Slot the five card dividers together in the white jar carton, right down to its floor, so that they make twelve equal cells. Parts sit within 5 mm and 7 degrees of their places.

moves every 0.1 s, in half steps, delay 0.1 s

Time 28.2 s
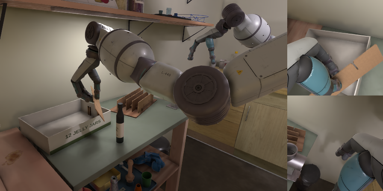C520 R581533501500600500435500576119t521486652i530630654m506630655e702519514 L450567429526596505595473517000t522455653i530435653m506437653e535535345

L487484497497518531500
L476486495498524529500
L472488494498526529500
L472490492498528529500
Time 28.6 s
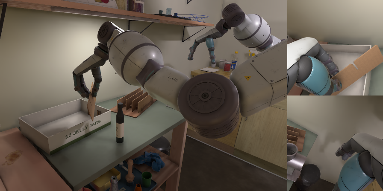C520 R581533501500600500435500576119t521486652i530630654m506630655e702519514 L444563428502600501600498501000t522455653i530435653m506437653e536537337

L470488492500528527500
L465492491502532520500
L459496491503536514500
L455502490501538504500
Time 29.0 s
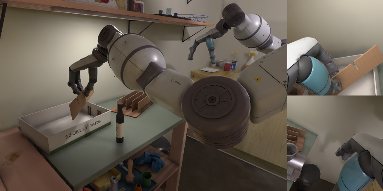C520 R581533501500600500435500576119t521486652i530630654m506630655e702519514 L437562427490599502598510481000t522455653i530435653m506437653e535535328

L455506490500538498500t499489497m500503499
L455506490499538496500
L457504491502538498500
L461502492502534498500
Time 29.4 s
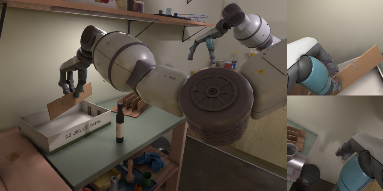C520 R581533501500600500435500576119t521486652i530630654m506630655e702519514 L428563425492600503589508456000t522455653i530435653m506437654e532530326

L467502491502528498500
L474500494502520500500
L483502496502514500500
L492504500e496490499
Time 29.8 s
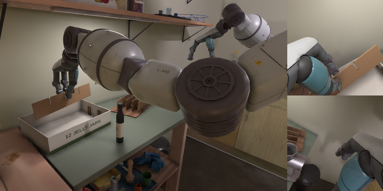C520 R581533501500600500435500576119t521486652i530630654m506630655e702519514 L423563424494600505581508442000t522455653i530435653m506437654e530527327

L498508500
L500506500500500500500
hold
L500500500
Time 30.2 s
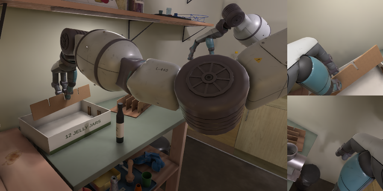C520 R581533501500600500435500576119t521486652i530630654m506630655e702519514 L423564423494600505581508442000t522455653i530435653m506437654e530526327

hold
hold
L497504503499504504500t500488496i499503500m500504499
L492508508496508509500
L488512511495512513500
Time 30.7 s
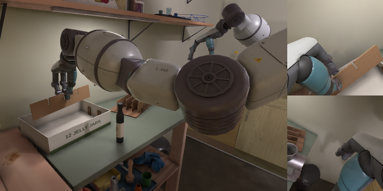C520 R581533501500600500435500576119t521486652i530630654m506630655e702519514 L422565424491600504579510439000t522455653i529434654m506438654e530526327

L486512511495514515500t499487496i500505498
L489520507494510512500
L495524503497506507500
L498526502
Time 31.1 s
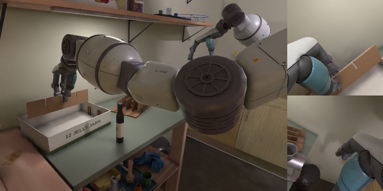C520 R581533501500600500435500576119t521486652i530630654m506630655e702519514 L419569426483599502573514433000t522455653i530435654m506438654e530527328

L500526502
L500528502502500500500
L500528500504500499500
L497526497505500497500
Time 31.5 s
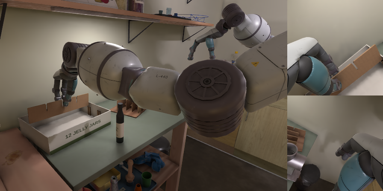C520 R581533501500600500435500576119t521486652i530630654m506630655e702519514 L419575426484599504573515434000t522455653i530435654m506438654e531529329

L497522495505500497500
L497514497503500497500
L500510498502500498500
hold
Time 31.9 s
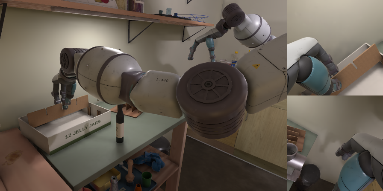C520 R581532501500600500435500576119t521486652i530630654m506630655e702519514 L419576425485599506574515434000t522454653i530435654m506438654e531530329

L500508500
hold
L500506500
L500498500
L500496500500502500500
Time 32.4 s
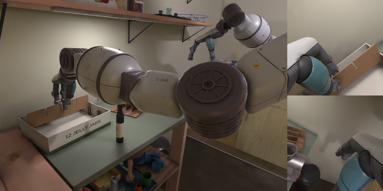C520 R581533501500600500435500576119t521486652i530630654m506630655e702519514 L419576425486599506574515434000t522455653i530435654m506438654e531530329

L500496498500506502500
L502498498500508502500
hold
hold
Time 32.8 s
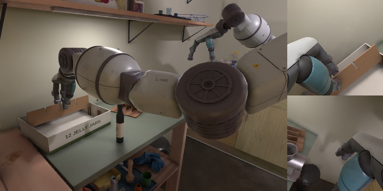C520 R581533501500600500435500576119t521486652i530630654m506630655e702519514 L419575425485599507571516431000t522455653i530435654m506438654e531529328

hold
L498504500500500498500
L500510500i500504499m501504498
L500514500
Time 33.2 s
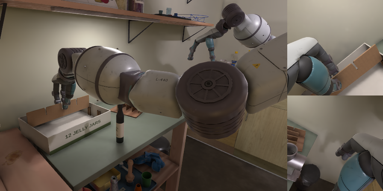C520 R581533501500600500435500576119t521486652i530630654m506630655e702519514 L419577425486599507571515431000t522454653i530434654m506438654e531529329

L500518500
L500524500
L500534500
L500538500
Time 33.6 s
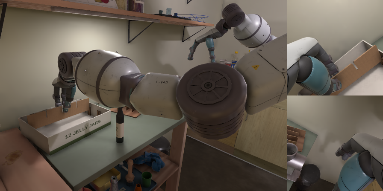C520 R581533501500600500435500576119t521486652i530630654m506630655e702519514 L419581425486599507571515431000t522455653i530435654m507438654e532531330

L500534500
L500526500
L500520500
hold
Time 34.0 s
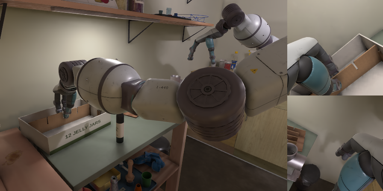C520 R581533501500600500435500576119t521486652i530630654m506630655e702519514 L419587425486599507571515431000t522454653i530435654m507438654e533532331

hold
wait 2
L500502500t499493498i500502499m500502499
Lt500499500i500501500m500501500
L500500500t500501500i500499500m500499500
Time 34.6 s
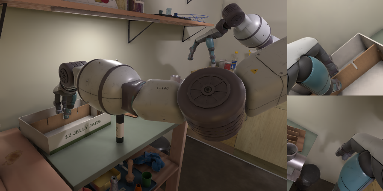C520 R581533501500600500435500576119t521486652i530630654m506630655e702519514 L419587425486599507571515431000t522456654i530434654m506437654e533532331

L500498500i500499500
L500498500t500501500i500498500m500499500
L500494500m500498500
L500482500t500505500i500495500m500494500
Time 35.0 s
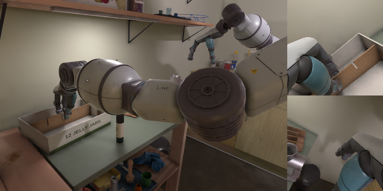C520 R581533501500600500435500576119t521486652i530630654m506630655e702519514 L419587425486599507571515431002t522457654i530433654m506436654e533532331

L500466502t499506499i500492500m500489500
L506436507t500504499
L516416517502498498500t500501500
L537416539502494498500t500498500m499497500
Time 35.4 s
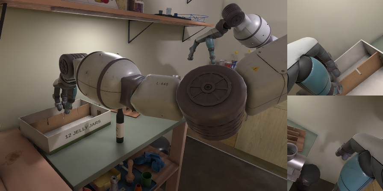C520 R581533501500600500435500576119t521486652i530630654m506630655e702519514 L421573427486599507572515432016t522462653i530425654m506425654e531530329

L559440561500492498500
L573472578499490496500
L576494583499488496500e511520530
L578506585499488496500
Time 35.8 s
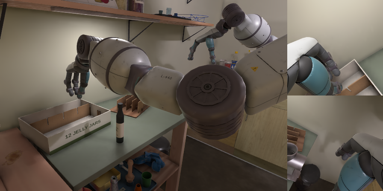C520 R581533501500600500435500576119t521486652i530630654m506630655e702519514 L434567441487599506576514437015t522460653i530425654m505424654e533532332

L578506585500490498500
L578506583501490496500
L580508583501490496500
L580508585499488496500
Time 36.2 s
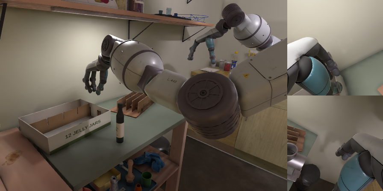C520 R581533501500600500435500576119t521486652i530630654m506630655e702519514 L450568457489599506581512443015t522460653i530425654m505424654e537538342

L578508585500488498500
L578506585500488498500
L578508585499490496500e523516567
L580506585499490496500e524512570
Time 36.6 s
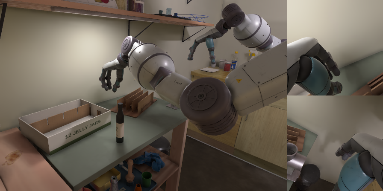C520 R581533501500600500435500576119t521486652i530630654m506630655e702519514 L466570475491599505586510449015t522460653i530425654m505424654e542543355

L578506583499490496500e526510572
L573506578500490498500e530510569
L563504570500490498500e526508562
L548504551
